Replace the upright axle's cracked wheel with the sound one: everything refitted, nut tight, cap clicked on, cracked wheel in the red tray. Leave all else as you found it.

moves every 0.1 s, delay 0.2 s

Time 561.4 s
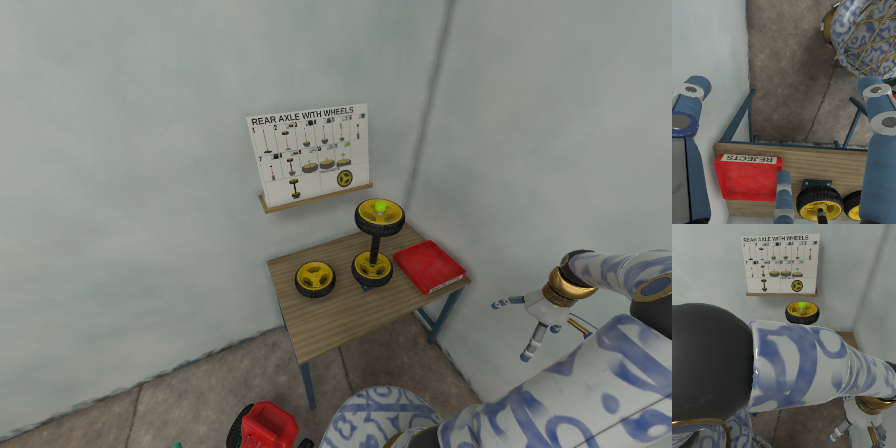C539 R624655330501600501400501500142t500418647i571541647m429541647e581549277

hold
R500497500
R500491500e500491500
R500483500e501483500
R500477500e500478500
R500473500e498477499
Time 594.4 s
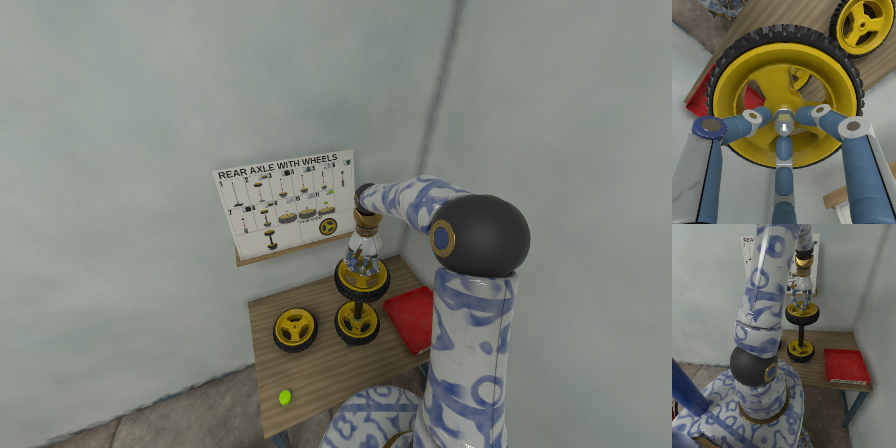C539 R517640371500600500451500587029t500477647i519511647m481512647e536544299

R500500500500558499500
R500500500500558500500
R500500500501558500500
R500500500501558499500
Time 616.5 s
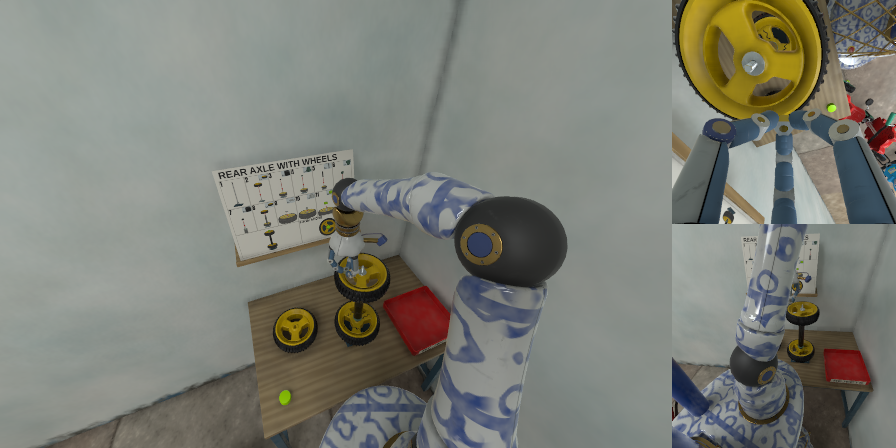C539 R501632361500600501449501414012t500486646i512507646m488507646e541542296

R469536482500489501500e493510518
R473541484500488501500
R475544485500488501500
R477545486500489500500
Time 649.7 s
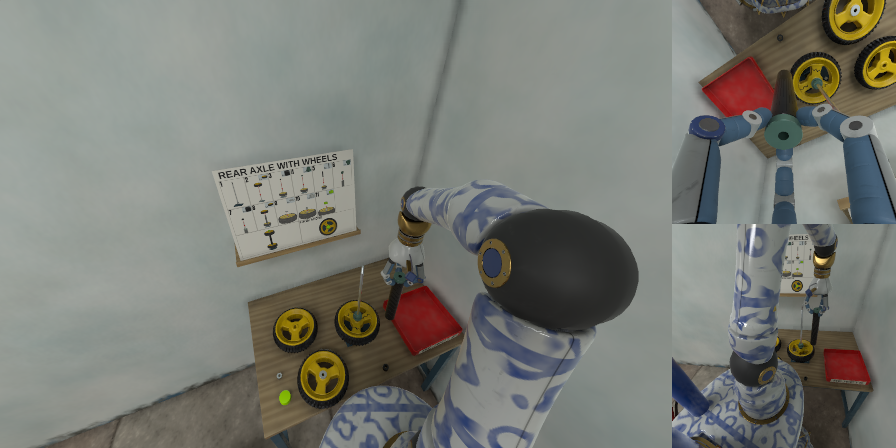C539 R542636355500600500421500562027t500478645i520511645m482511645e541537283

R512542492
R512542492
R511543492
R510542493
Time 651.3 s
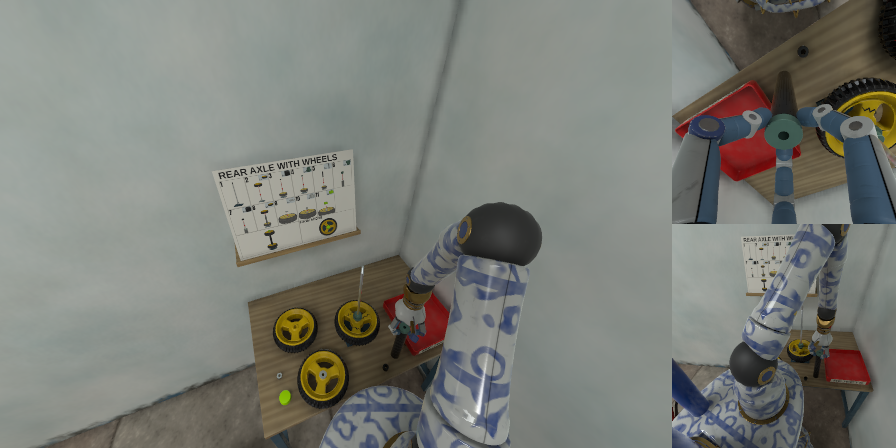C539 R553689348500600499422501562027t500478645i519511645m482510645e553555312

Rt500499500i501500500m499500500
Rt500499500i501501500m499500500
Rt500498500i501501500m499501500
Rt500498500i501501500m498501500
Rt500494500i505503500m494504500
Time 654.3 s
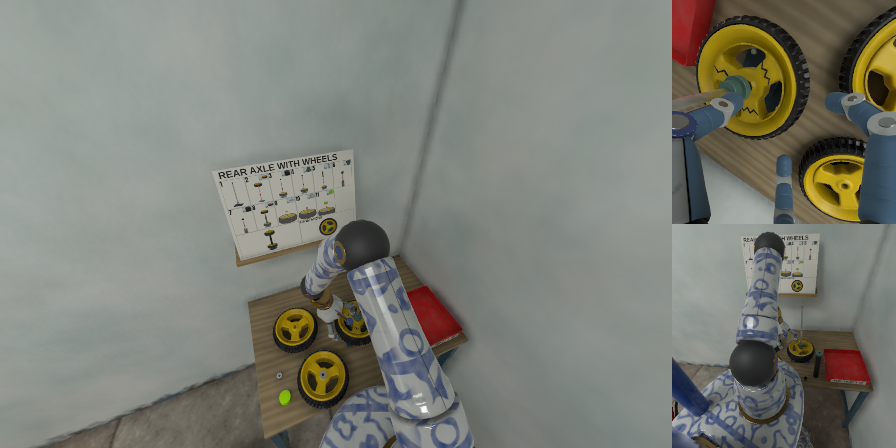C539 R499702362531594511411533468088t500448647i545526647m455526647e507573324

hold
hold
R501509500501502500500t500503500i498499500m502499500
R501519501501503500500t500505500i496497500m504498500
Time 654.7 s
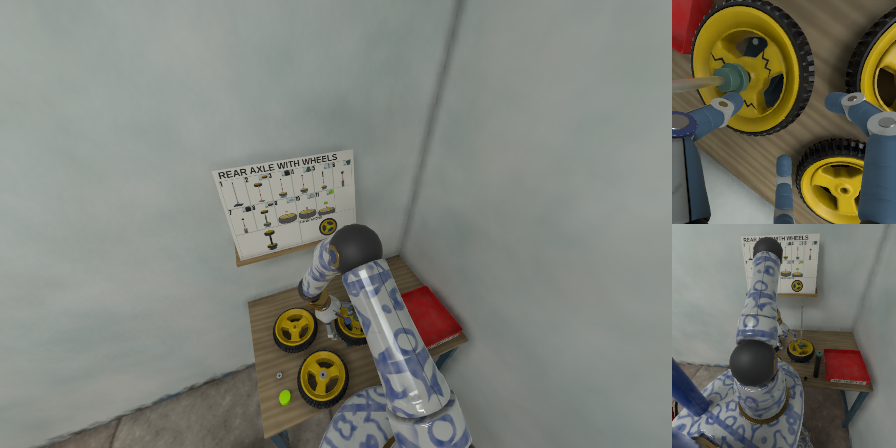C539 R498704364532594513413534465088t500448647i545526647m455526647e505575325

R500524501500502500500t500505500
R500524501t500505500i496498500m504498500
R500522501500501501500t500505500i496498500m504497500
R500518500t500505500i496498500m504497500
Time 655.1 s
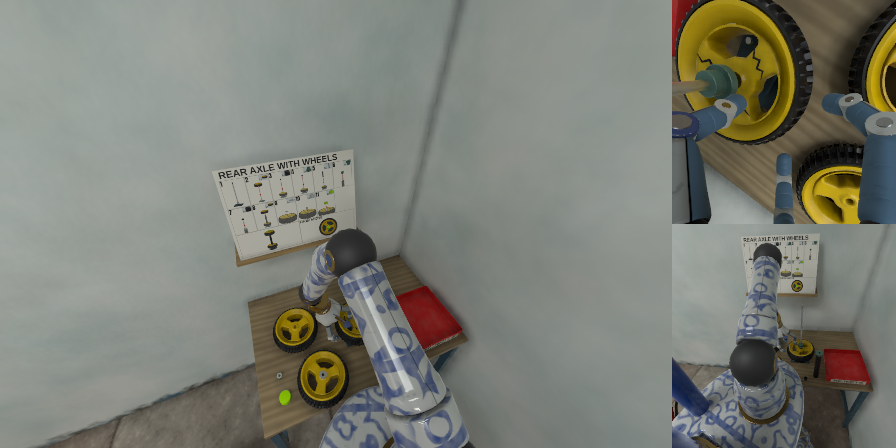C539 R498711364532594512412535467080t500452647i542524647m458524647e503581327

R500510499t500505500i496497500m504497500
Rt500505500i496497500m505498500
R500500500t500505500i495497500m505498500
Rt500505500i495498500m505498500
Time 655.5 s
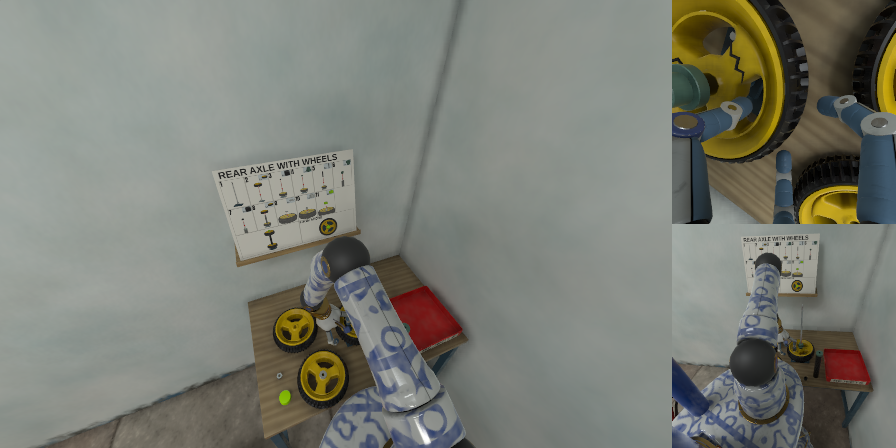C539 R498718364532594511411534468070t500458647i538522647m462522647e501587329

Rt500505500i495498500m505497500
Rt500506500i495497500m505497500
Rt500506500i495497500m505497500
Rt500505500i495497500m505497500
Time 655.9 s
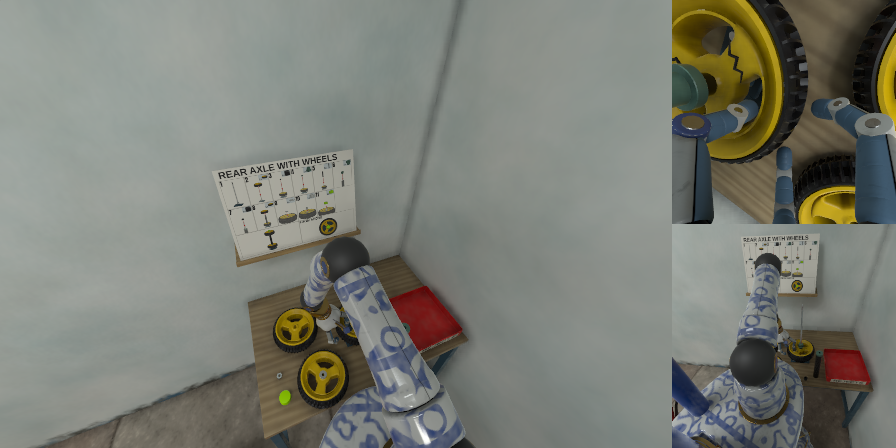C539 R498718364532594512411534468058t500464647i533519647m467519647e501587329

Rt500501500i495497500m505497500
Rt500499500i495497500m505497500
Ri495497500m505497500
Ri495497500m505497500
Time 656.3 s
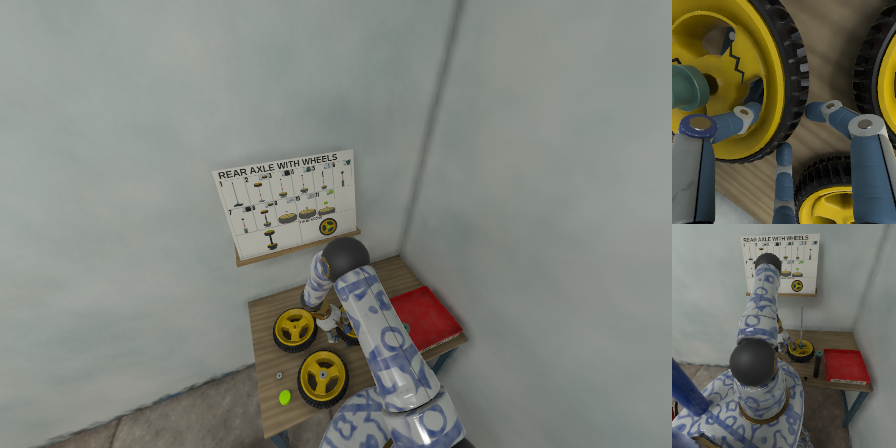C539 R498718364532594512411534468047t500469647i528516647m472516647e501587329

Ri498499500m501499500
Rt500508498i493496497m507496497
Rt500515495i486491493m514491493
Rt500520492i480488489m519488489
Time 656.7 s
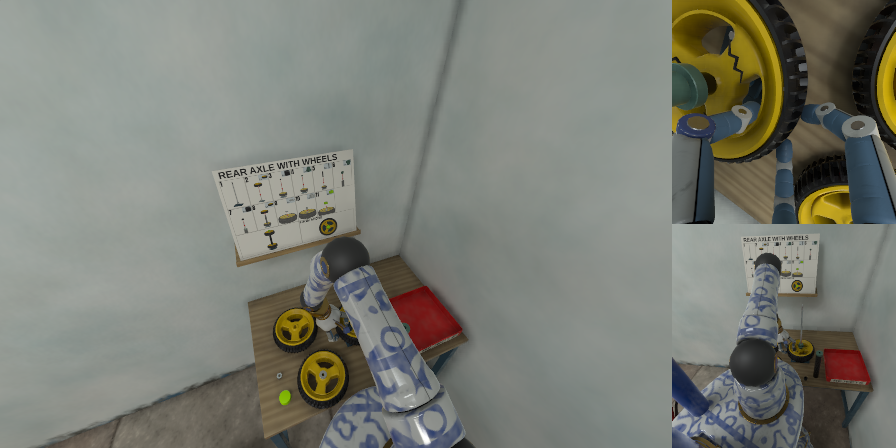C539 R498718364532594512411534468041t500467647i523513647m477514647e501587329

Ri484488491m516488491
Ri487487492m512488493
R500499500501500499500t500517494i491486493m509486494
R499498500501500498500i492485493m507486494
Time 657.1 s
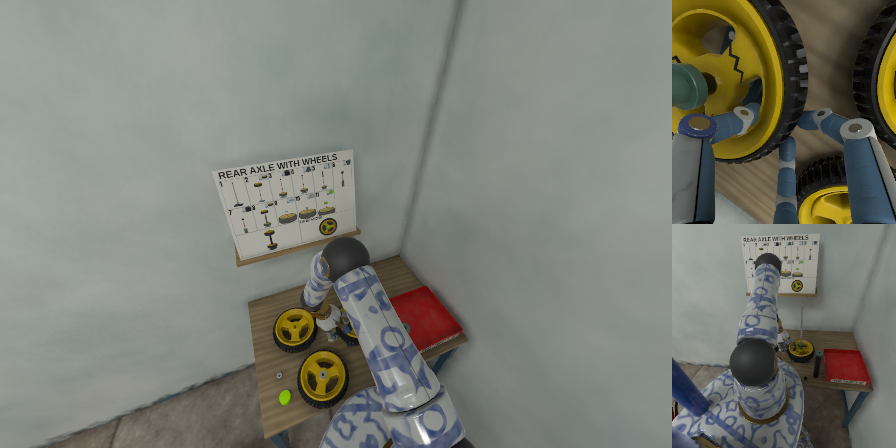C539 R498718364532594512411534468032t500469646i516514645m485514644e501587329

R498496499501500497500
R498492499501500497500i492484493m506485494
R499488500
R500480500t500519493i493485494m505485495
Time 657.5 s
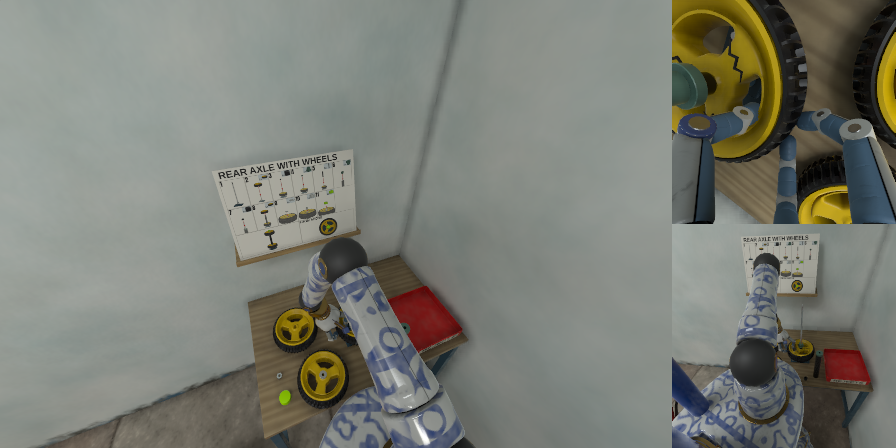C539 R498718364534593513412536468031t500468647i515513644m486513644e499587328

R500473500500500499500
R500468499i495485494m504485495
R500466500
R500465500i496484495m503485496
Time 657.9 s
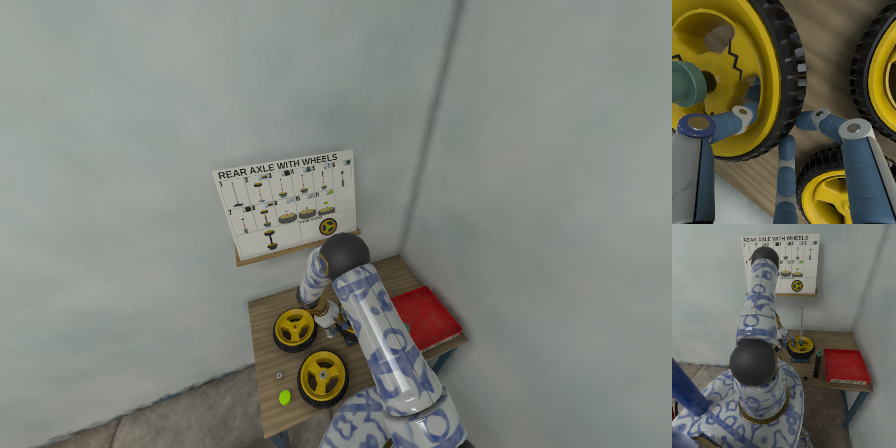C539 R497710364535593513413537469031t500467647i515512644m485512644e501580326

R501465500
R500465500t500520492i497484495m502485496
R500465500
R500465500t500521492i498484495m500485496
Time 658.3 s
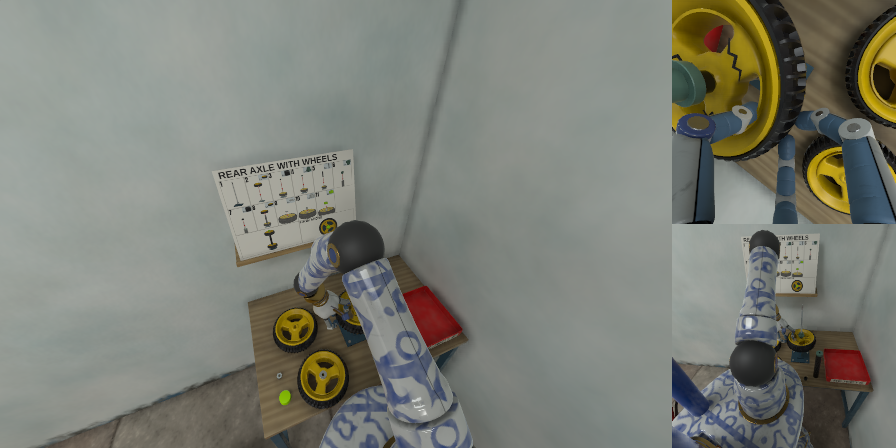C539 R498695364535593513413537469031t500467647i515512644m486512644e506570321

R501464500
R501465500
R500465500
R500465500
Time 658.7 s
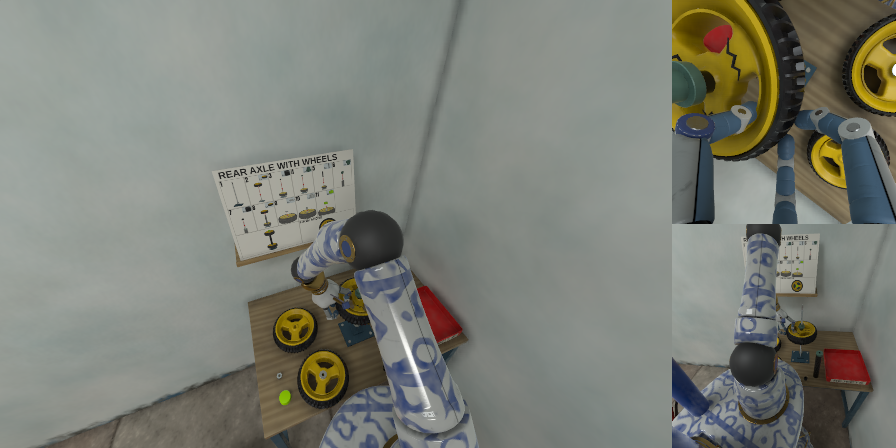C539 R497682364535593513413537468031t500466647i516511644m485511644e511560315

R501465500
R501467500
R501470500
R501476500
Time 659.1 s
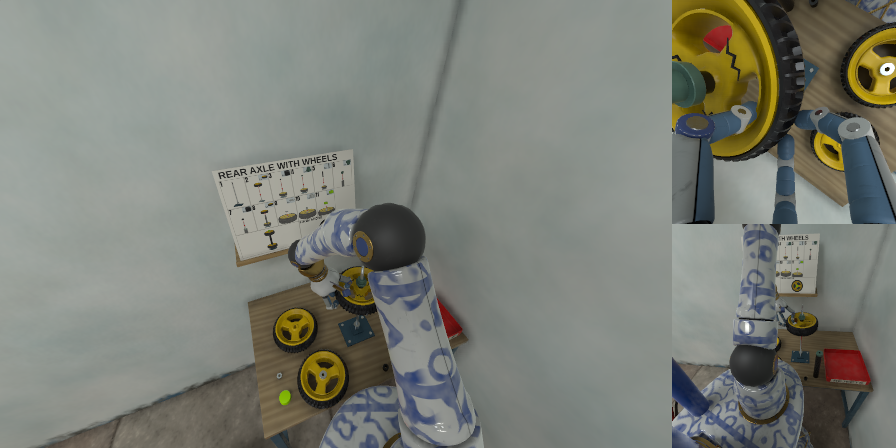C539 R498665363535593513413537468031t500466647i516511644m485511644e515553308

R500484500
R500492501
hold
R501499500
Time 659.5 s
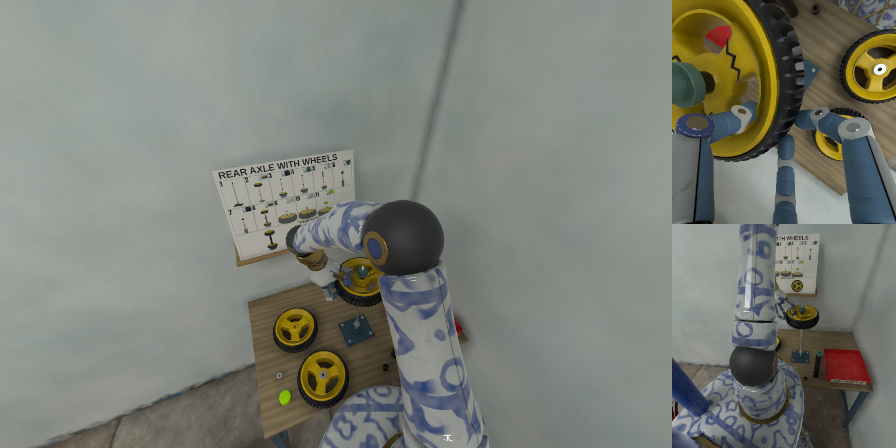C539 R498654363535593513413537468031t500466647i516511644m485511644e517549304

hold
R501498500
R501491500
R501481500
R501473500
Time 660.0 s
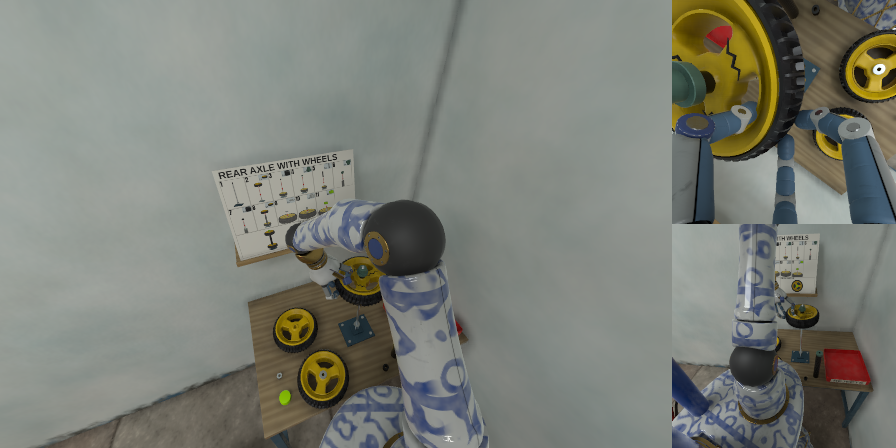C539 R498654363535593513413537468031t500466647i516511644m485511644e517549304

R501468500
R500466500
R500465500
R500466500
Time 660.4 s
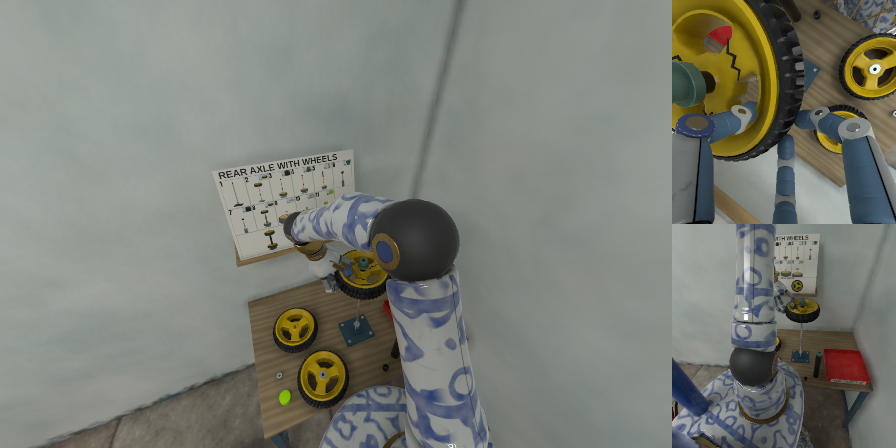C539 R498645363535593513413537468031t500466647i516511644m485511644e519546299

R500468501
R502472502500502499500
R505477503500503499500
R512478505500504500500
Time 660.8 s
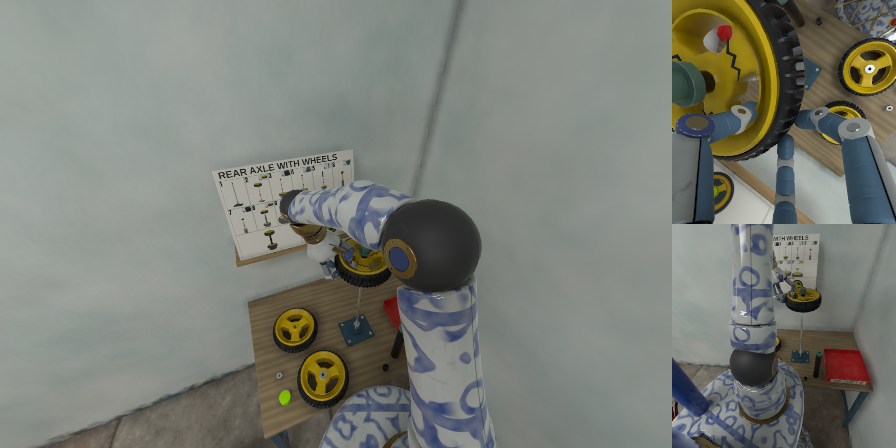C539 R498631364535593513413537468032t500466647i516511644m485511644e521543294

R521476507500506500500
R529477509500507499500
R533482511500506499500
R533493511500506499500
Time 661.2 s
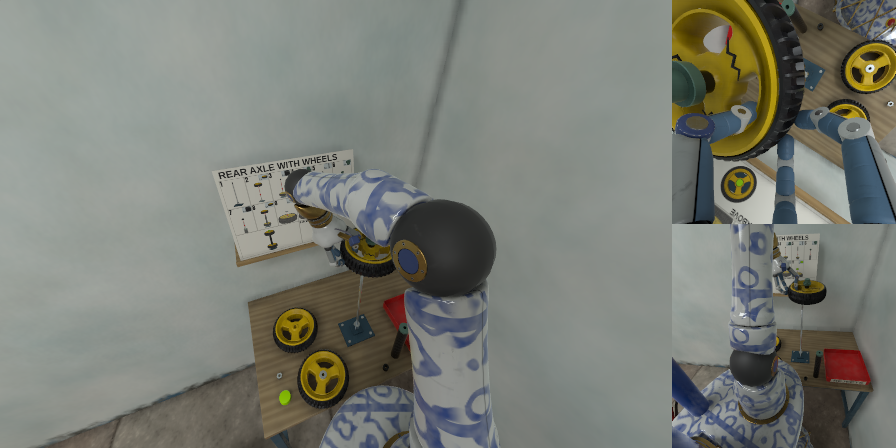C539 R503619366535593511411537474032t500466647i516511644m485511644e523541293

R533505510500506499500
R530519510500506499500
R528530510500507499500
R526536510501507500500
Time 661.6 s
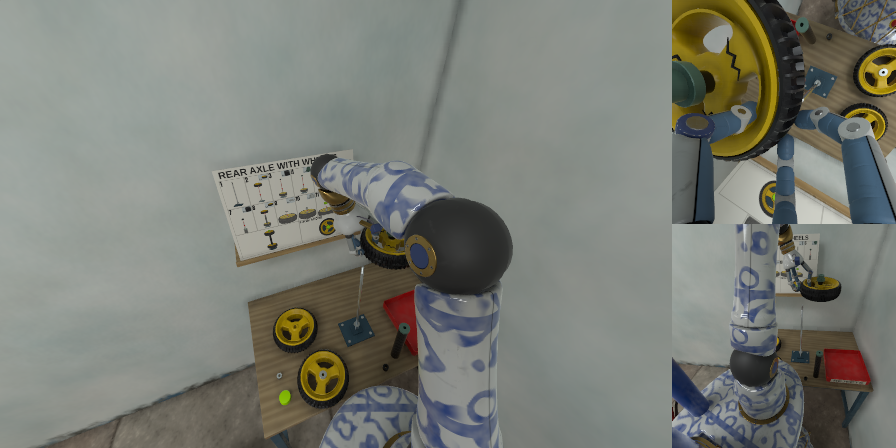C539 R517616370536593507409537482032t500466647i516511644m485511644e527541293

R524538510501507500500
R523539508500507499500
R521539509500507499500
R520539509501507500500
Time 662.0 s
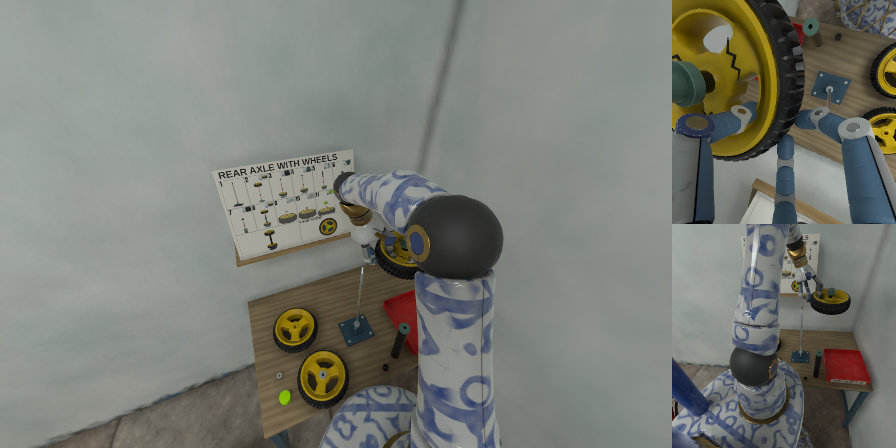C539 R529631375537593503407537492032t500466647i516511644m485511644e529545300

R520538509501506500500
R520538508501506499500
R520539508501507499500
R519539508500507500500
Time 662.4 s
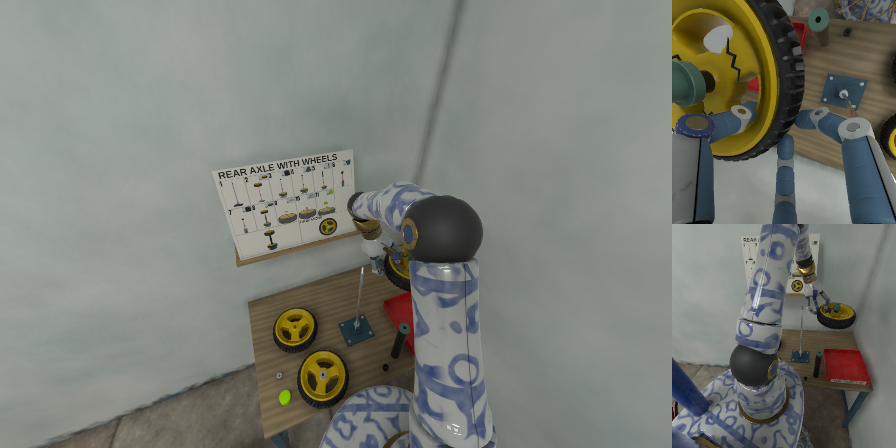C539 R538648378537593499407537502032t500466647i516511644m485511644e531551310

R519538509500506500500
R519538509501506500500
R520538508501507500500
R520538508501507500500
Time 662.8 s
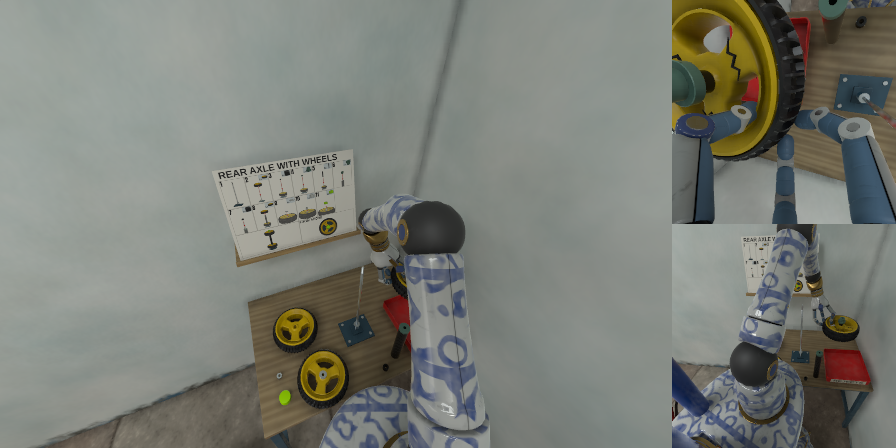C539 R546665382537593495408537511032t500466647i516511644m485511644e533560320

R520538508501507499500
R520539508501506499500
R520539508500506500500
R520539509500507500500
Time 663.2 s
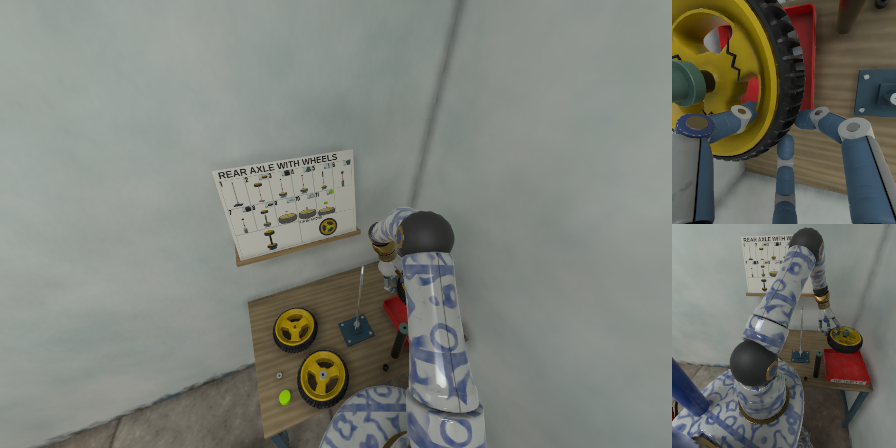C539 R555682386536593492409537521032t500466647i516511644m485511644e536572329

R519538508501507499500
R515538507501506499500
R510536506501505500500
R506528504501504500500
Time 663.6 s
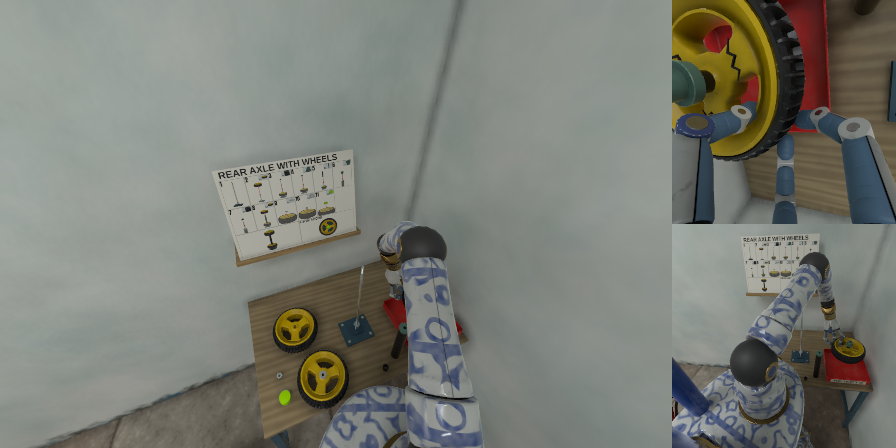C539 R564700389535593488412537530032t500466647i516511644m485511644e540587337

R502519502
R500510501500501499500
hold
hold
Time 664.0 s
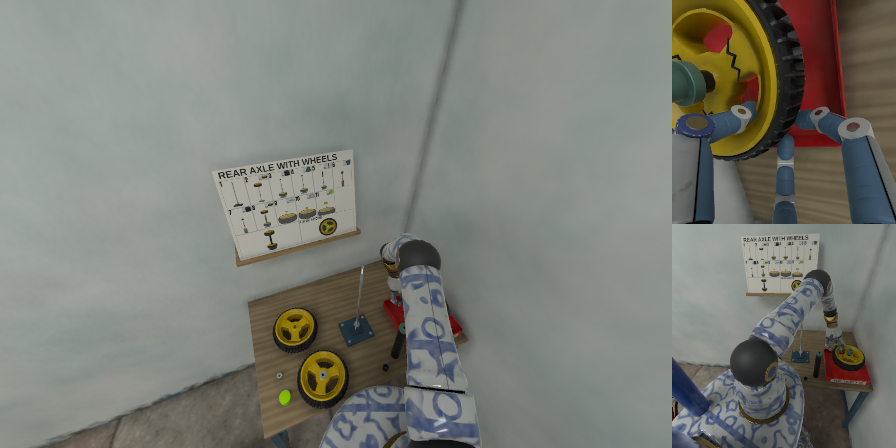C539 R567712391534593486414536536032t500466647i516511644m485511644e542599340

hold
hold
R500507499
R500516498500500499500
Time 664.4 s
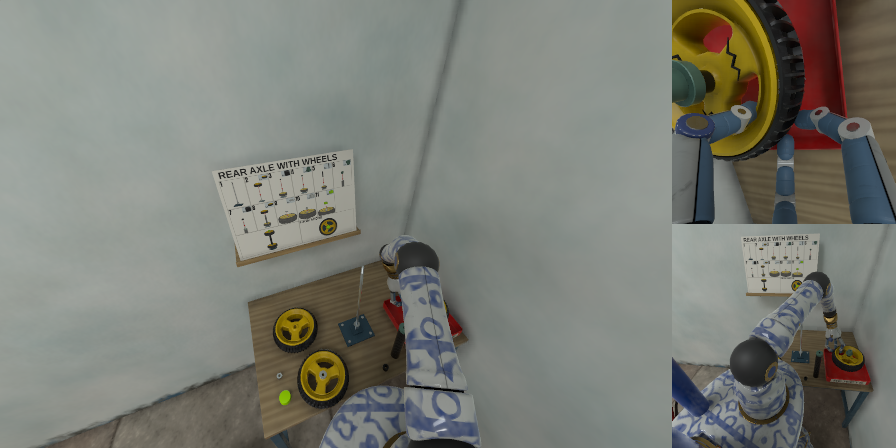C539 R567714391534593486414537536032t500466647i516511644m485511644e542601340

R500523497
R500524498
R500521498500500499500
R500515498
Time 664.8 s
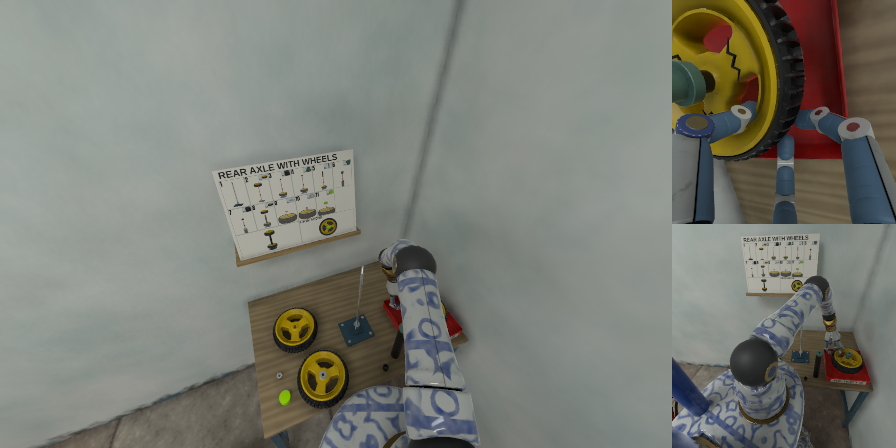C539 R567720391534593486414537536032t500466647i516511644m485511644e541605341

R500511499
R500507500
R500504500
hold
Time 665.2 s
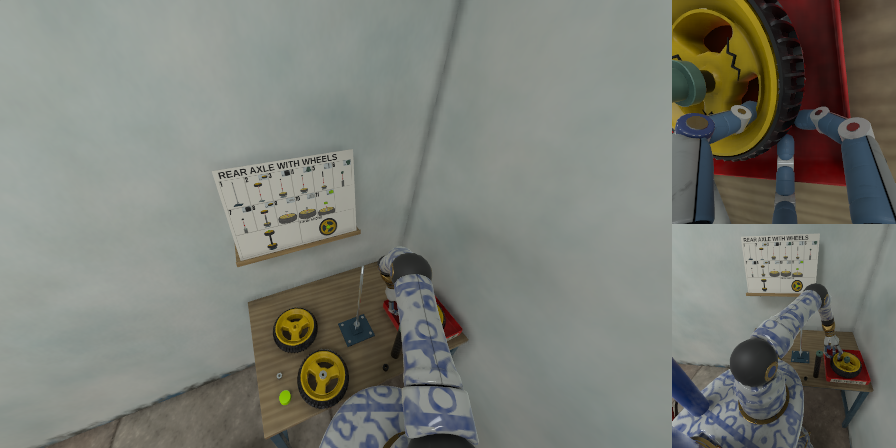C539 R567727390535593486415538536032t500466647i516511644m485511644e541612342

Rt500523491i497486496m500487497
hold
Rt500517494i496494497m502494498
Rt500506498i499496499m500496499
R500499499t500499500i501500500m499500500
Rt500498500m499500500
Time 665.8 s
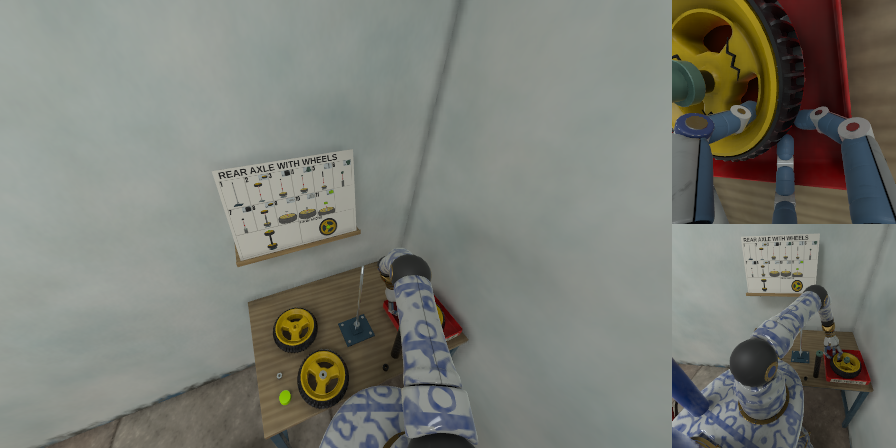C539 R567728390535593486415538536032t500466647i516511644m485511644e541613342

Rt500498500i502501500m498501500
Rt500498500i503501500m497501500
Rt500496500i508504501m492504501
R500496500t500497500i511505502m489505502
R500492500t500500499i510505502m489505502
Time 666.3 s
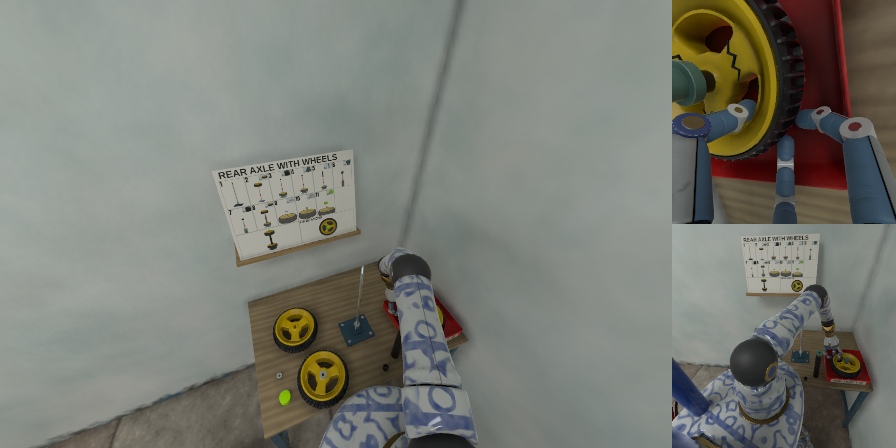C539 R567728390535593486415538536036t500463647i517512644m483512644e541612342

R500485500t500503499i510505501
R500478500t500504500i508504501
R500470500501500502500i503501500m498501500
R501466500501500504500
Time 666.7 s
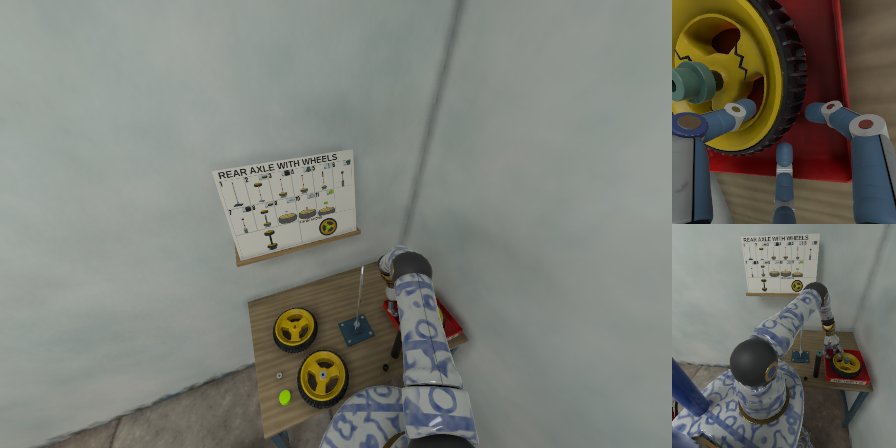C539 R567725390535593486415538536053t500462646i528517646m472517646e541609342

R505467498502500507500t500501500i499499500m499500500e521466489
R511471495504500510500
R521478491505500512500
R530485488505500514500i499500500
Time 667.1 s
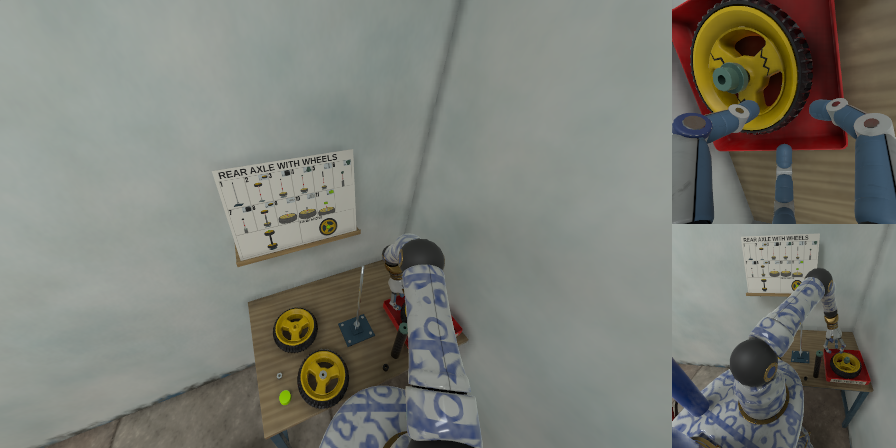C539 R567711390530595488413532537055t500464647i532518646m470518646e545595339

R534495486505500514500
R534501486505500513500
R527503489504500511500
R519502493503500508500
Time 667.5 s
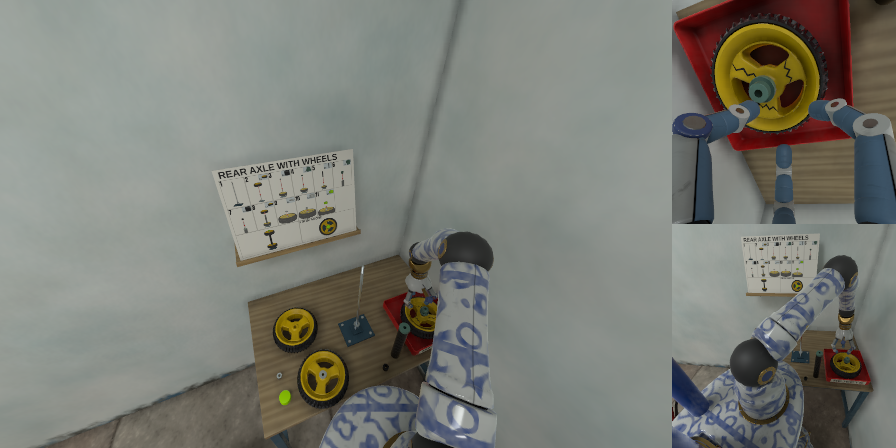C539 R578705385512599496408513538054t500465647i531518646m470517646e563585331

R510502496
R503501498
hold
hold
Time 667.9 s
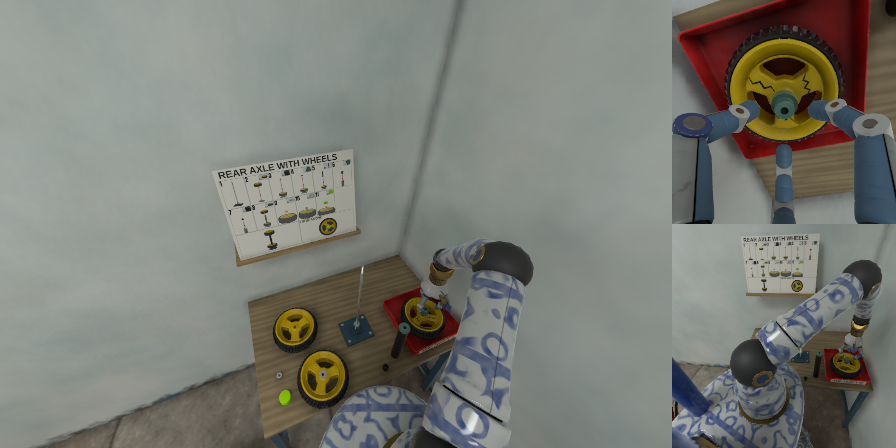C539 R586706382501600501408501538054t500465647i530518646m470517646e575586325

R500509500t500503500i498499500m502499500
R500518500500500501500t500509500i493496500m507496500
R499520500t500512500i490494500m510494500
R499516500t500512500i490494500m510494500
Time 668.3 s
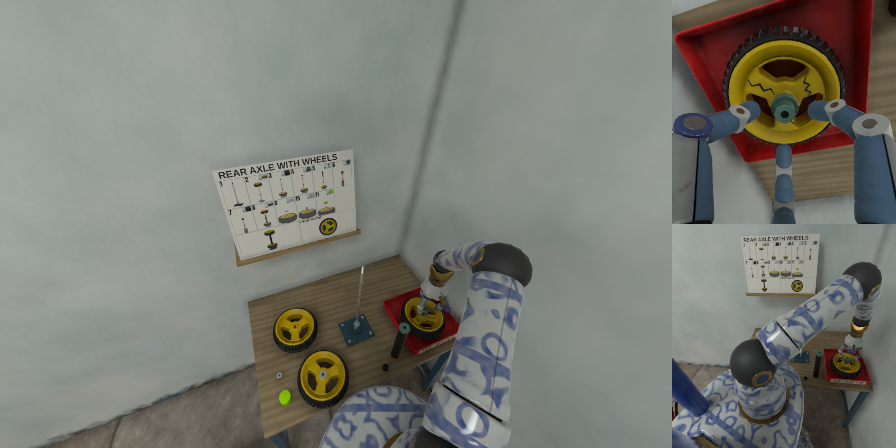C539 R587709382500600500408500538052t500466647i530517646m471517646e575587326

R500509500i490494500m510494500
Rt500505500i496497500m504498500
Rt500504500i496497500m504498500
Rt500504498i496498498m503498498
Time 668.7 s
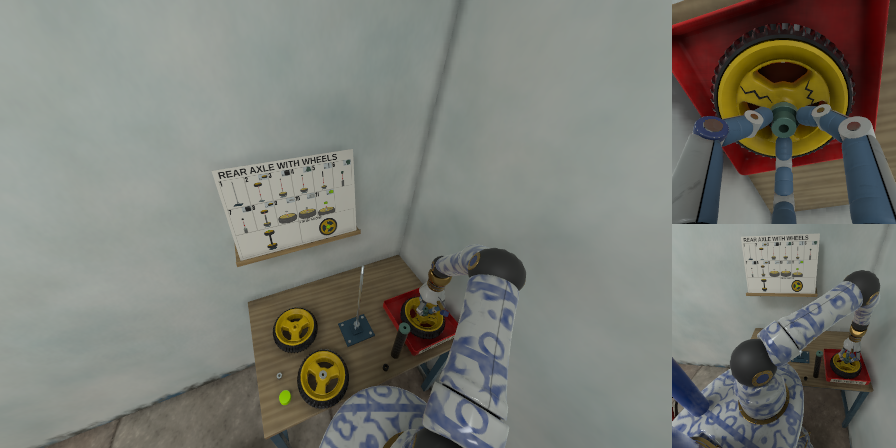C539 R586714382500600500408500538025t500479647i518511647m482510647e576592327

Rt500502500i498499500m502499500
Rt500503499i496498499m503498499
Rt500507498i492495497m508496497
Rt500510495i487492493m512493493
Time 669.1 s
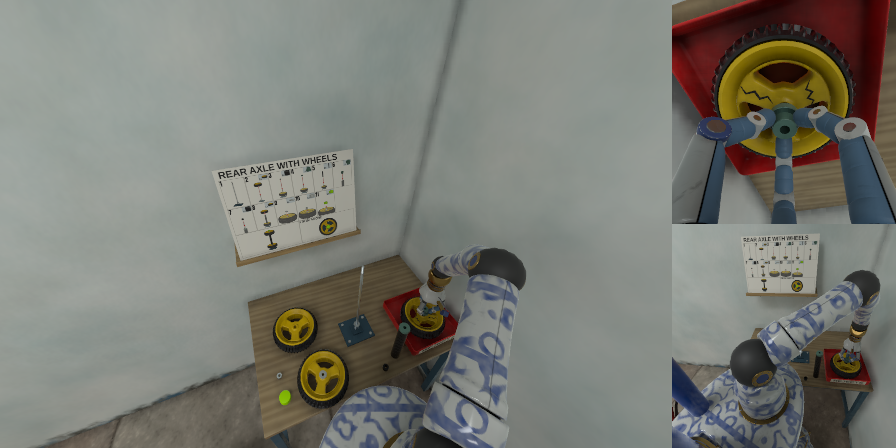C539 R586714382500600501408500538022t500482647i517510647m484509646e576592327

R500500500i488493494m512493494
Rt500507496i490494494m510494494
R500499500t500508497i488493493m512493494
R500496500
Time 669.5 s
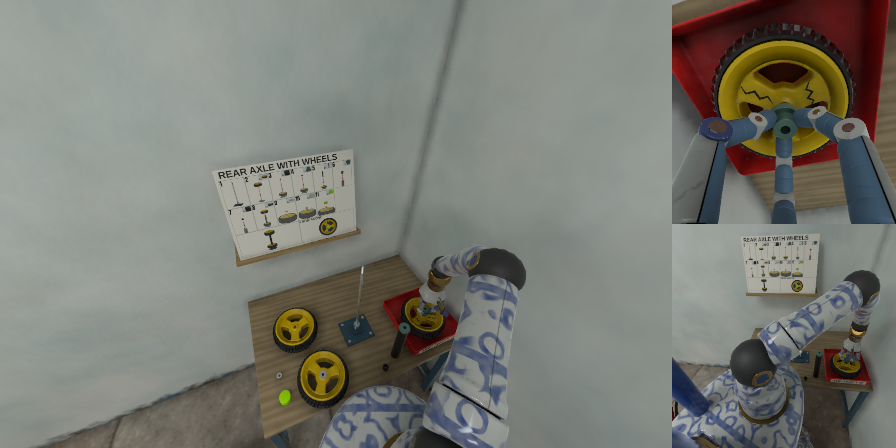C539 R586714382500600501408500538020t500483646i516510647m484509646e576592327

R500491500
R499483500
R497478501
R489480504
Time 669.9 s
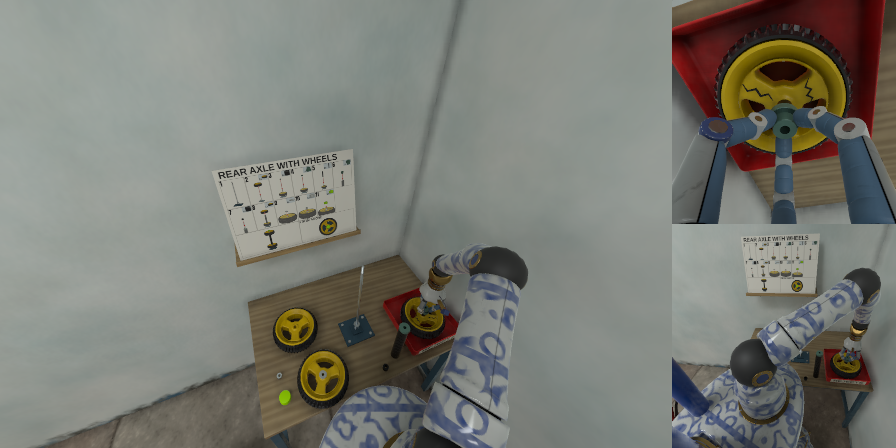C539 R586711382500600501408500538020t500483646i516510647m484509646e576591327

R478486508
R466490512499500500500t500508496m513494493
R457492515
R453492517
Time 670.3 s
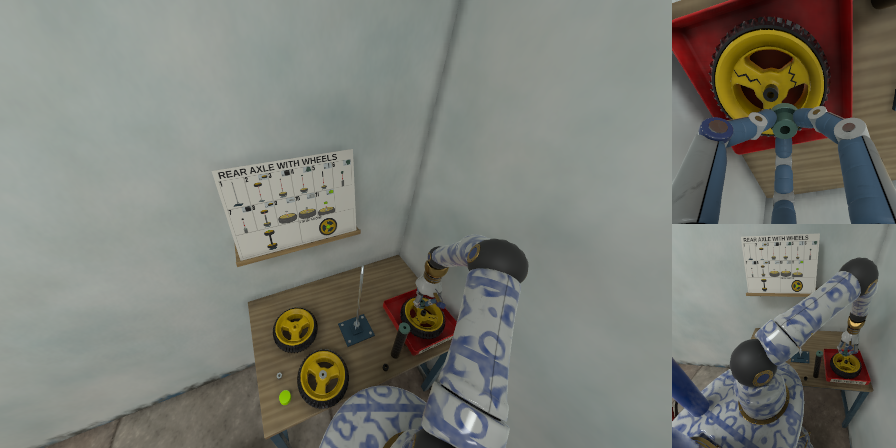C539 R580704384500600501408500538020t500483646i516510647m484509646e573585326

R453494517
R452499517
R453507517
R455515516
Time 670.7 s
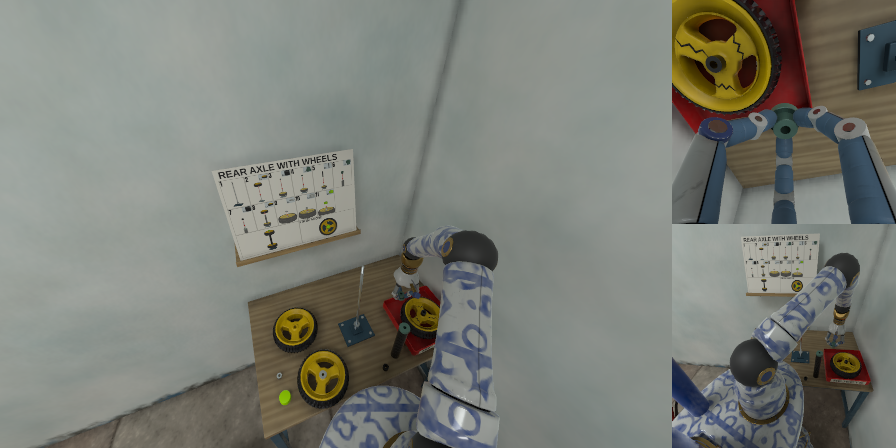C539 R562701391500600500408500538020t500483646i516510647m484509646e561584331

R458523514
R461529514i487492493
R465533513
R472536510
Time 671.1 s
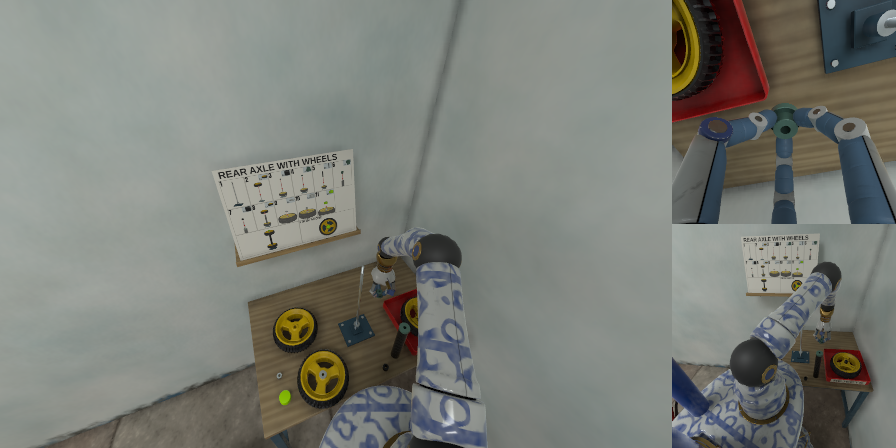C539 R540709398500600499408500538020t500483646i517510647m484509646e550592337

R480536507
R490530503
R497522501
R500516500
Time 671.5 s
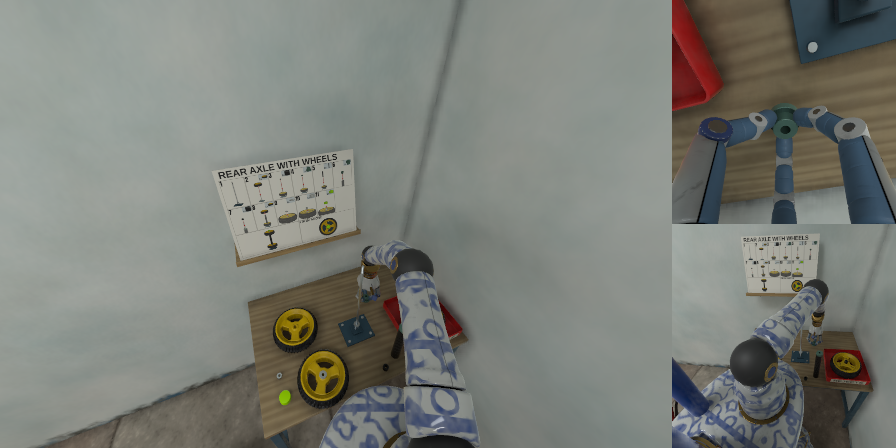C539 R529724402500600499408500538020t500483646i517509647m484509646e541607342

R501512500
hold
Rt500507497i486493493
hold
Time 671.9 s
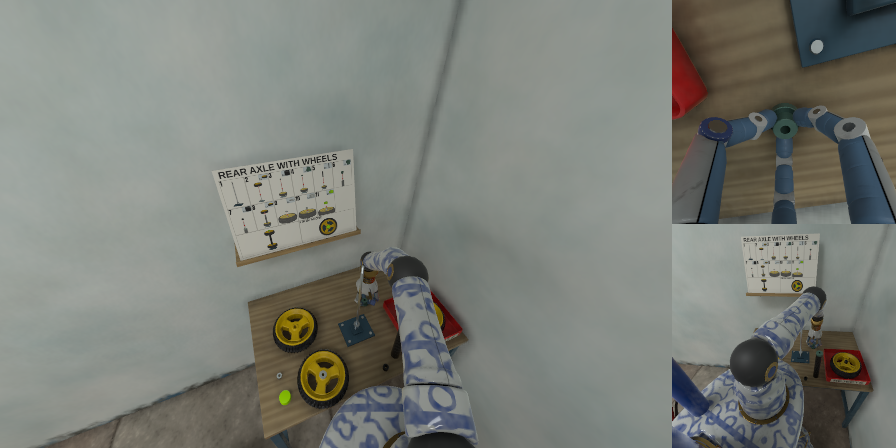C539 R529730402500600500408500538020t500483646i517509647m484509646e540614342

R500501499
Rt500509496i488493493m511493494
R500500500t500503498i493496496m506496497
R500499500t500492500i504503499m495503499
Rt500484500i511507500m488507500
